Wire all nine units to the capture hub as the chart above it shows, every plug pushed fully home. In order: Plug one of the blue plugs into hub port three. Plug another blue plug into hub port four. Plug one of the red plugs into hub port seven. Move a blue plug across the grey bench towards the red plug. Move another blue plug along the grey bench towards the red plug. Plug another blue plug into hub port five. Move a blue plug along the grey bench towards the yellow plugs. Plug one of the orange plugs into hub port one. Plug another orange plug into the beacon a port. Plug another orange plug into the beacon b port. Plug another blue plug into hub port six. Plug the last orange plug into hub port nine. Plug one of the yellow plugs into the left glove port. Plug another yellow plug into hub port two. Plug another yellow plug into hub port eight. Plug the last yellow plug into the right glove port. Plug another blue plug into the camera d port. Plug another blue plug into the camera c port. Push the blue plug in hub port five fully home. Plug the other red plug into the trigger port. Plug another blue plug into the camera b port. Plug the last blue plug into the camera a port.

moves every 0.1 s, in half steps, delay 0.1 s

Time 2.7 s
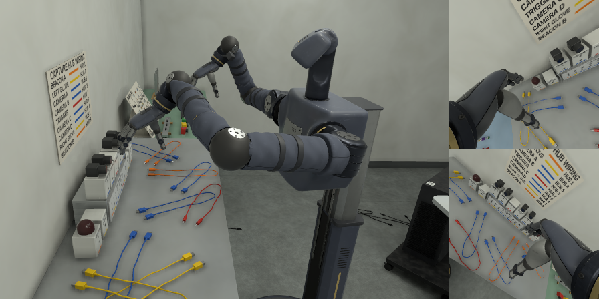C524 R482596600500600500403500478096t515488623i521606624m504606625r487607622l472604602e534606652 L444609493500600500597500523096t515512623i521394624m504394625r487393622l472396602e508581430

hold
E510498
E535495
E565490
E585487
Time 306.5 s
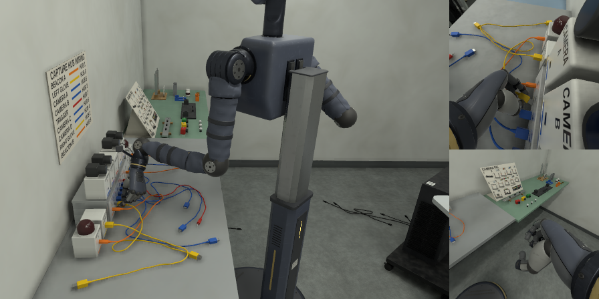C524 R560636685454585475452500587017t517524606i517569608m506543574r490540566l479539560e631614608 L411685535441580490445470578000t501459620i518442625m506459564r491462559l480462554e498639531

L494500500500510500500
L498500494500520500500
L503502492501524502500
L510502492501522502500
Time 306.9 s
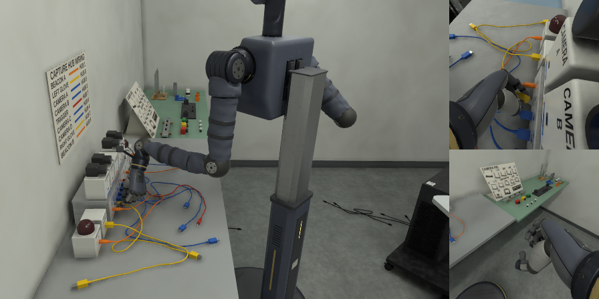C524 R560636685454585475452500587017t517524606i517569608m506543574r490540566l479539560e631614608 L411685534440580494451470581000t500459620i518442625m506459564r491462559l480462554e500638529

L514500492500514500500
L514498497
L509500501
Ll499500501
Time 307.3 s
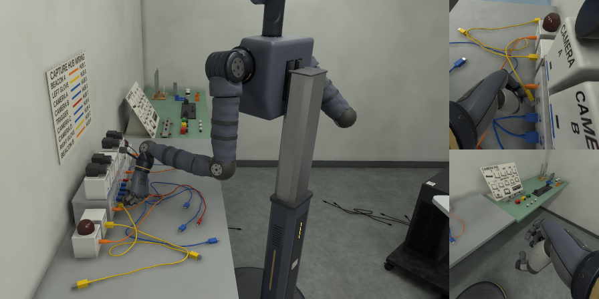C524 R560636685454585475452500588017t517524606i517569608m506543574r490540566l479539560e631614608 L413685533440580501460469586000t509444614i522475607m506457563r491462559l480462554e505638524

hold
hold
hold
Lm500503500
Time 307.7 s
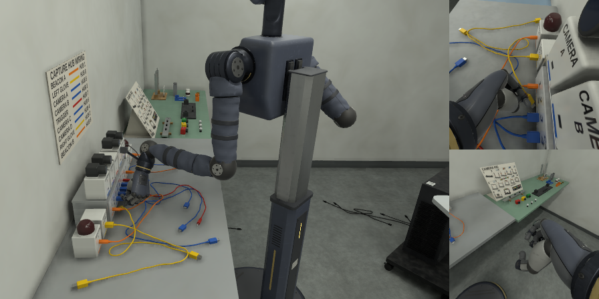C524 R560636685454585475452500587017t517524606i517569608m506543574r490540566l479539560e631614608 L414685533440580501460469586000t512442612i523476605m506457564r491462559l479462555e505638524

hold
hold
L513500501
L533500502
L546500504
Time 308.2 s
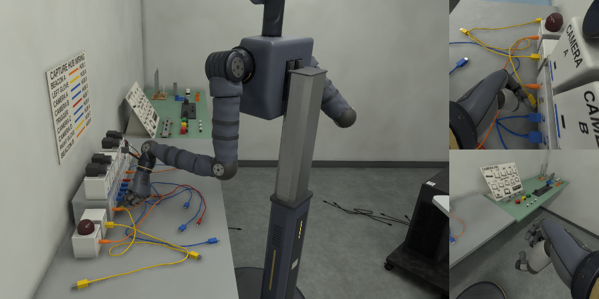C524 R560636685454585475452500587017t517524606i517569608m506543574r490540566l479539560e631614608 L416685534440580501460469586000t513441611i523476605m505457565r491462559l479462555e506638524

L548500503
L542508503
L536518504
L531524503
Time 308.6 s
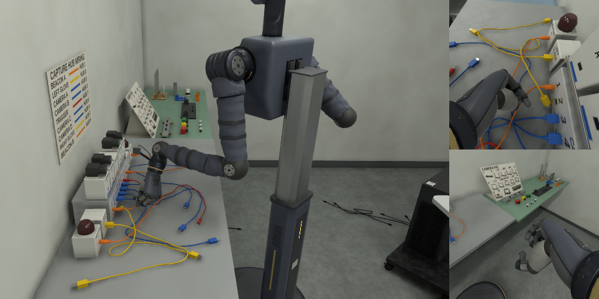C524 R560636685454585475452500587017t517524606i517569608m506543574r490540566l479539560e631614608 L426686535440580501460469586000t513440611i523476605m505457565r491462559l479462555e515637523

L531526503e523494493
L529524504
L530524501
L522516502
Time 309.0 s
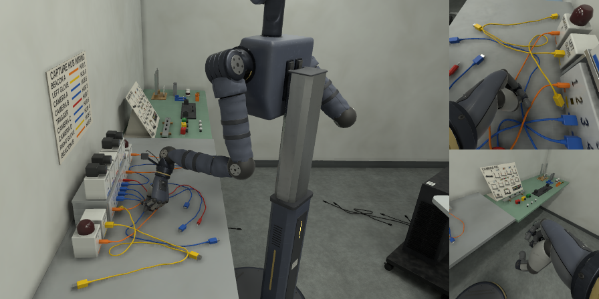C524 R560636685454585475452500587017t517524606i517569608m506543574r490540566l479539560e631614608 L432692535440580501460469586000t513440611i523476605m505457565r491462559l479462555e520635522

L509506501
hold
hold
Lt502517509i496482512m501500509r500499505l500499504
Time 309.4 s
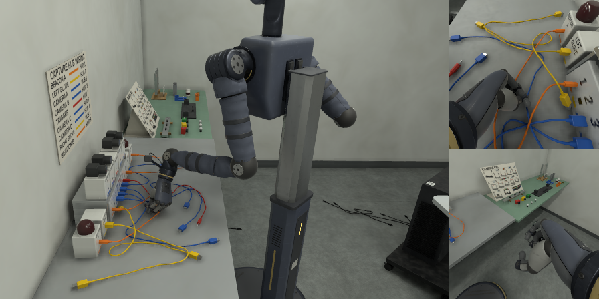C524 R560636685454585475452500587017t517524606i517569608m506543574r490540566l479539560e631614608 L434693535440580501460469586000t513440611i523476605m505457565r491462559l479462555e523635522

L497498499t499532512i493460519
L499486498t498531511i493462518
L503472501i494465513
L507462502t505514504m500499501r500499501l500499501
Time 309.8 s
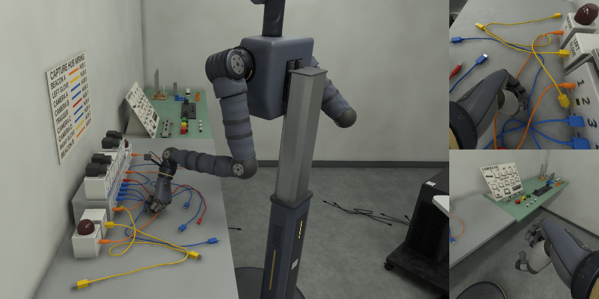C524 R560636685454585475452500587017t517524606i517569608m506543574r490540566l479539560e631614608 L434691535440580501460469586001t510466622i517443623m506457573r491461564l478461558e523635522

L511458502t505506502e510496492
L515456501r500499501e511494489
L515458501r499499502e512494493
L509476501
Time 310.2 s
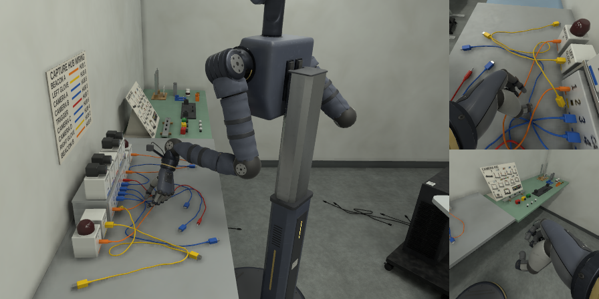C524 R560636685454585475452500587017t517524606i517569608m506543574r490540566l479539560e631614608 L437681536440580501460469586016t515475625i515432625m506456574r491460565l478461559e525634521

hold
L500500500
hold
L499498498t500499500
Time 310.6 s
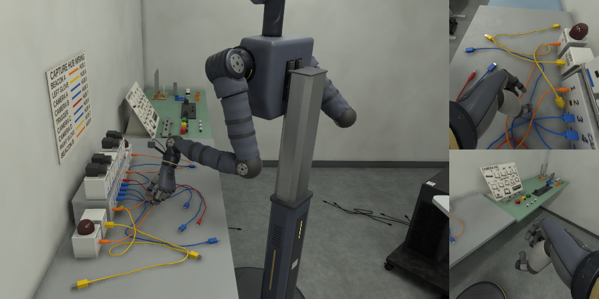C524 R560636685454585475452500587017t517524606i517569608m506543574r490540566l479539560e631614608 L438679536440580501460469586016t515475625i515432625m506456574r490460566l478461559e526633520

L489490489500508494500t500491498i501508498m500500499r500500499l501500499
L479480478498516488500t500497500i500502500m500501500r501500500l501500500
L475482473496524484500t501489497i502510497m500500499r500500499l501500499
L472488472495532482500t500502501i500498501m500500501r500500501l500500501
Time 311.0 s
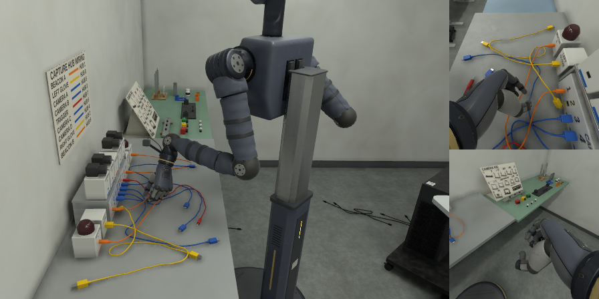C524 R560636685454585475452500587017t517524606i517569608m506543574r490540566l479539560e631614608 L435677533445583505466472590008t515470624i516436625m506457574r490460566l479461559e524633518

L471490470495536481500t501493498i501506498m500500499r500500499l500500499e461490444
L474492471494536479500t499505501i498495501m500500501r500500501l500500501e461486442
L477494473493538481500i499497501e467482446
L477498474494540485500e473478446
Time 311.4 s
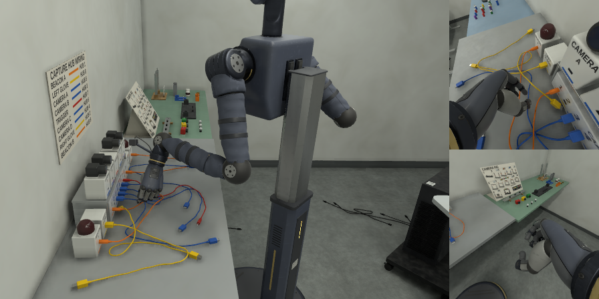C524 R560636685454585475452500587017t517524606i517569608m506543574r490540566l479539560e631614608 L430675527461591514488480597005t516467623i516438624m507457574r490460566l479461559e516631506

L480502476494540485500e475476445
L482504475493540488500e476472449
L485504478494540490500r500500499e481470450
L488506481495540491500e483466451
